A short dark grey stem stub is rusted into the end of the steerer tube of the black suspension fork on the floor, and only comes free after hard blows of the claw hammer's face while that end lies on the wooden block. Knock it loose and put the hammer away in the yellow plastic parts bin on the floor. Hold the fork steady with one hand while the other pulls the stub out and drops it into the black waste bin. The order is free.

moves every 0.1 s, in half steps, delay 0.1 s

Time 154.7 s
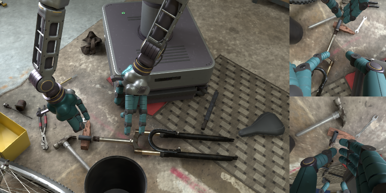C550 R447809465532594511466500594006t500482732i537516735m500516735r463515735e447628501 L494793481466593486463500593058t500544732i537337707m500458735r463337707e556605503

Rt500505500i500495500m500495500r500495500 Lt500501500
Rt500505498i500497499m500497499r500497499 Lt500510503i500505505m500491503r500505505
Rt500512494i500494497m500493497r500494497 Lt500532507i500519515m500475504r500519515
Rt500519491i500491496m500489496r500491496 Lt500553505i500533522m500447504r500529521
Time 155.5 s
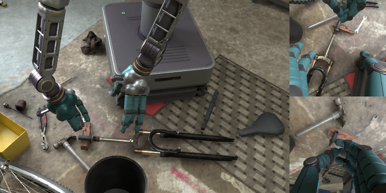C550 R447809465532594511466500594000t500492730i537502731m500514735r463501730e447628500 L494793481466593486463500593180t500607736i537373730m500398738r463376732e556606503

Lt500505498r500503501
Rt500512492 Lt500505498
Rt500509494i500502501m500491497r500502501 L504494500500498500500t500496499i500504500m500503500r500504500
Rt500498497i500511502m500501498r500510502 L520480498502494501500t500489500i500509500m500510500r500509500
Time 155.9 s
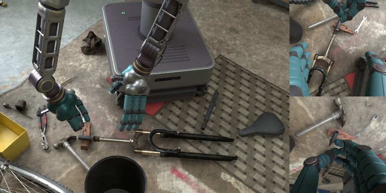C550 R447809465532594511466500594000t500492730i537501730m500514735r463501730e447628500 L494793481466593486463500593202t500618732i537383735m500384734r463383735e556606503

Rt500482500i500525504m500517500r500525504 L541464495504488502500t500488500i500511500m500512500r500512500
Rt500472501i500522502r500522502 L561448493507482503500t500490500i500511500m500510500r500511500
Rt500470503i500525502m500522501r500526502 L572442493509478504500t500501500i500499500m500499500r500499500
Rt500480502r500516501 L574444489511474505500t500495502i500502501m500502501r500502501
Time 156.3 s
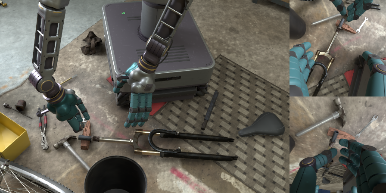C550 R447809465532594511466500594018t500479729i537520734m500525734r463520733e447628501 L501787480466593485456498590182t500607732i537395735m500397735r463396735e562599499

Rt500491501m500508500 L566452492515472506500t500501500i500503500m500502500r500503500
Rm500502500 L553464492517470507500t500498499i500503499r500504499
R502496501 L544474492517470507500t500498498i500502499r500503499
R508498501497502501500t500501500m500499500 L537482494517468507500t500497500r500499500
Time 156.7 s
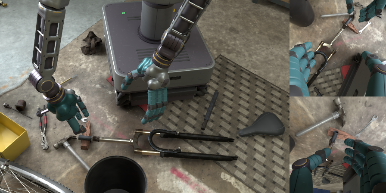C550 R447809466532594511466500594050t500460731i537535734m500538735r463535734e447628501 L514777478466593486439489579179t500606733i537398735m500399735r463399735e578590494

R514498503497504503500 L535486493517468507500t500490502i500505501m500505501r500504501
R520498504493506506500m500499500 L535486495517468507500t500501500i500501500m500499500r500501500
R522498505493508506500t500501501m500499500 L535486495515468506500t500496501i500503501m500503501r500504501
R526500506491508505500m500499500 L535484495515466506500t500503498i500499499m500498499r500499499
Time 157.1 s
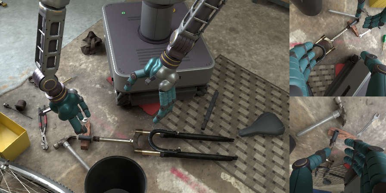C550 R449809465530595508469502595049t500460731i537536734m500537735r463536734e446625499 L521775477465593489423478560171t500600733i537400735m500401735r463400735e590589494

R528502505491510507500m500499500 L533484494515466506500t500502499
R534502505491510507500 L533486494515468506500
R536502506491512507500 L535486495515468506500i500499500r500499500
R534502505491512507500 L535486493515468506500
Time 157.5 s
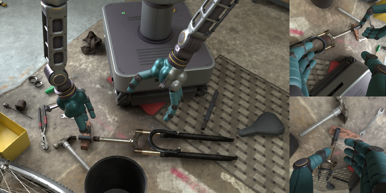C550 R454811466526597500475507597047t500461732i537536734m500536735r463536734e444620496 L528772476464593490412470537175t500602732i537400734m500400735r463400734e599588494

R536502508491512507500 L535486495517466507500
R534502505489510506500 L533486494515468506500
R536504506489510506500 L535484493515468506500
R534504505489512506500 L533484494515468506500
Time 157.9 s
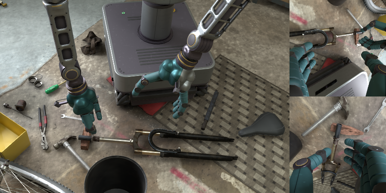C550 R461812467520598492482512598047t500461732i537536734m500536735r463536734e439618498 L535770474462592492408463511175t500603732i537399735m500399735r463399735e609587495

R534504505489512506500 L535488495515466506500
R531504504489510506500 L533488494515466506500
R531502504490510504500 L535488495515468506500
R527502502490510503500 L531488493515468506500
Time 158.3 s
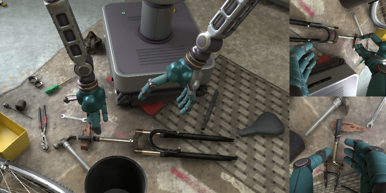C550 R467814468513598484489517598047t500461732i537536734m500536735r463536734e432622505 L541768473461592493410460484176t500603732i537399735m500399734r463399735e617586497

R525502502490510503500 L526492495516468504500
R523502503492508503500 L522494494516468504500
R521500502492506503500 L520496493516468504500
R516500502492506503500 L519500490518468503500
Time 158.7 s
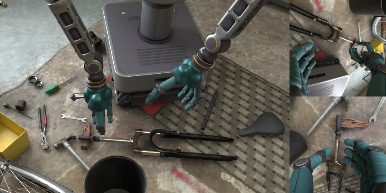C550 R472815469508597479494521597047t500461732i537536734m500536735r463536734e428628512 L546766472459591494418460459176t500603732i537399735m500399735r463399735e622585498

R516502502493506501500 L515500491518468503500
R513500501493504501500 L512500492516470502500
R512500503495504502500 L516500493516470502500
L514502493516468502500
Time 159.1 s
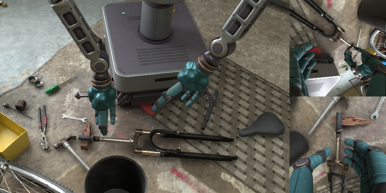C550 R475816469505597475497525597047t500461732i537536734m500536735r463536734e427632517 L550767470458590496431465436176t500603732i537399735m500399734r463399735e621585498

R502498501 L515502491516468502500
L514502493516468502500e492508499
L514500493516468502500e492506499
L513500495518468503500e488508497
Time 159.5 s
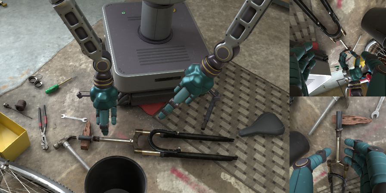C550 R476816469504596474498526597047t500461732i537536734m500536735r463536734e427634519 L553768468456590497449473418176t500603732i537399735m500399734r463399735e620585498

L514500493518470503500
L516502493516470502500
L516502493516470502500
L513502495516470502500
